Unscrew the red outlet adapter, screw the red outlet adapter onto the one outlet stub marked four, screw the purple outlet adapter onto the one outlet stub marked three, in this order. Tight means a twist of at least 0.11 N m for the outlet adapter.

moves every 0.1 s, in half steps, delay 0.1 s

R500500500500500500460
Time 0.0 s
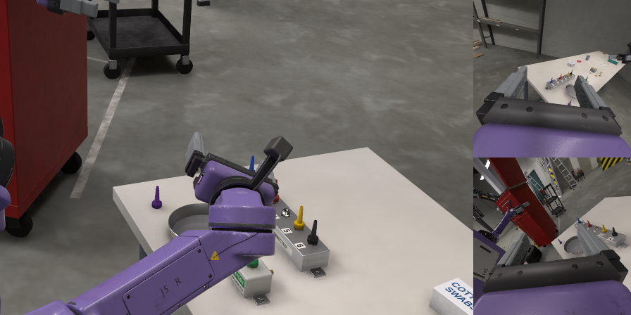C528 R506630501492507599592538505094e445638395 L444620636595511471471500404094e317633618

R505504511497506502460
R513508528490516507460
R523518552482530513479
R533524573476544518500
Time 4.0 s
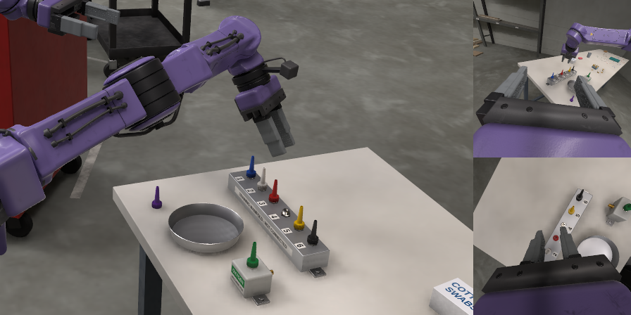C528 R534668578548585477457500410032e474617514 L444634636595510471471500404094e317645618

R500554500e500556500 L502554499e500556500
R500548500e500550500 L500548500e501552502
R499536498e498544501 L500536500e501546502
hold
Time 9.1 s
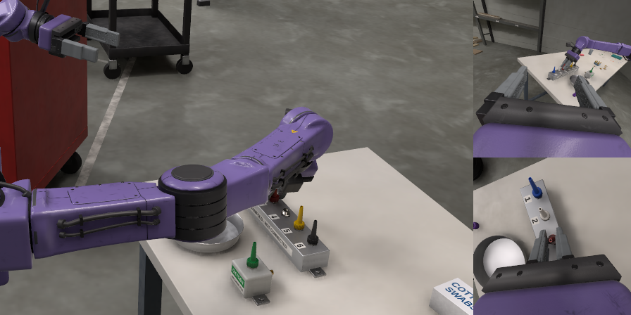C528 R531691581480585549593501537019e494640486 L445643636595511471471500404094e317656618

R497502500502466499500
hold
hold
R500502500
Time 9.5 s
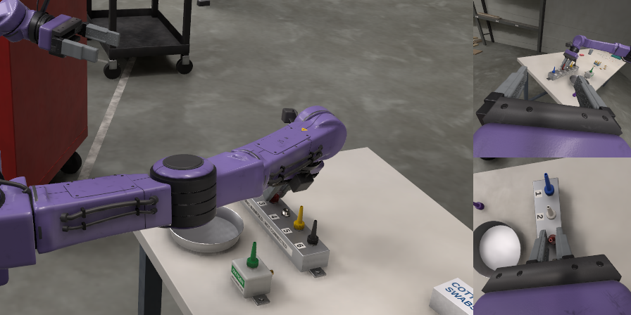C528 R531691581473585546587500550019e491640492 L445643636595511471471500404094e317656618

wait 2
R503502500499516498510
R504502502499536498509
R506500501500564500500
R507498500500584500500
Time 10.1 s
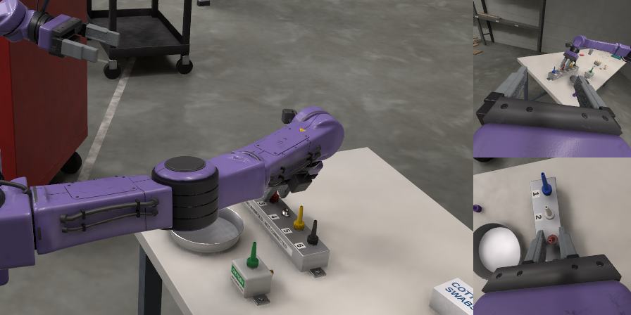C528 R532691581479585548592500540028e494640485 L445643636595511471471500404094e317656618

R507498500503598500500
R506496501503602500500
R504498499503604500500
R506498498501604502500
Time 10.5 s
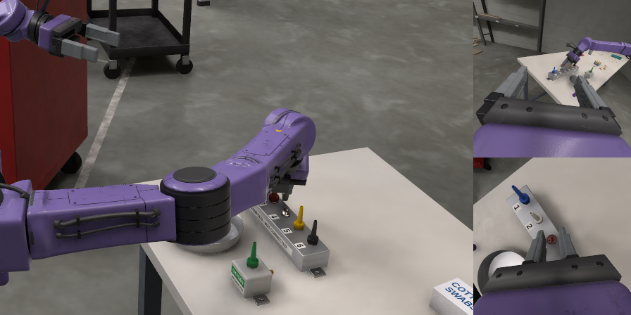C528 R533691581508585552599500485028e496634475 L445643636595510471471500404094e317656618

R506500495501604502500
R506498495500606500500
R506498495500606500500
R505498494500606500500
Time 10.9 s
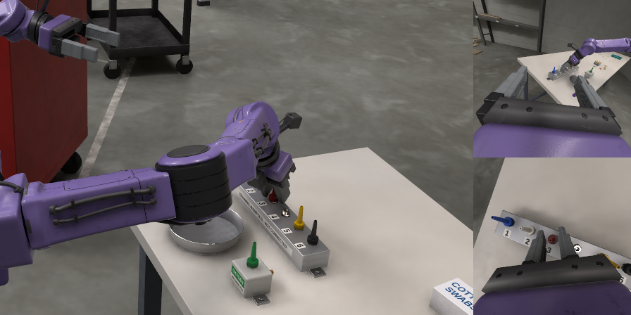C528 R534691581536585538573500431028e493626481 L445643636595511471471500404094e317656618

R504498492500606500500
R504498492499606498500
R501498492499606498500
R499500491499604498500
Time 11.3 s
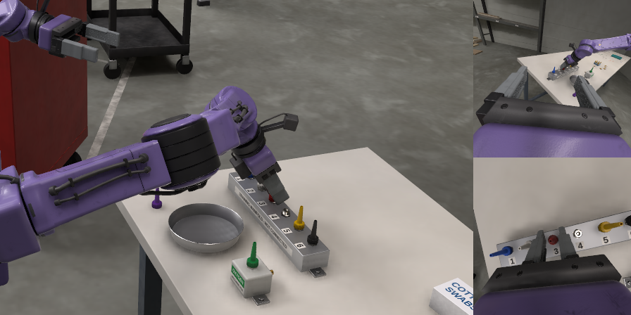C528 R535691580552585511520500402028e487624497 L445643636595511471471500404094e317656618

R497500492500590500500
R495500494500572500500
R495498496500548500500
R496500498500526500472
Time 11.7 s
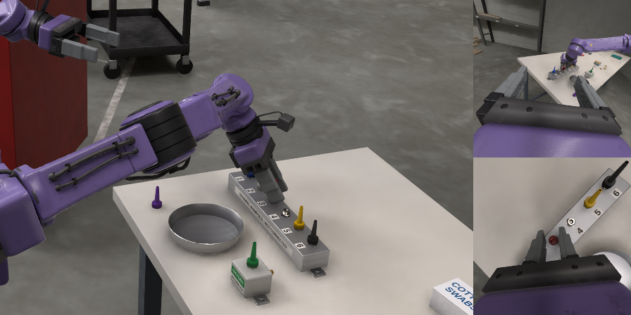C528 R535691578551585484470500404028e478629510 L444643636595511471471500404094e317656618

R497500500500498500500
R500502500500474500500
R502502503500446500500
R502500506500426500500
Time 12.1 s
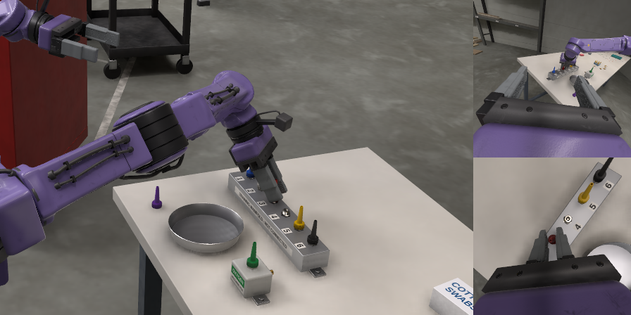C528 R535691578551585485472500404019e480627507 L444643636595510471471500404094e317656618

R500500507498414501500
R500500507498410501500
R499502508498410501500
R497502507500408500500
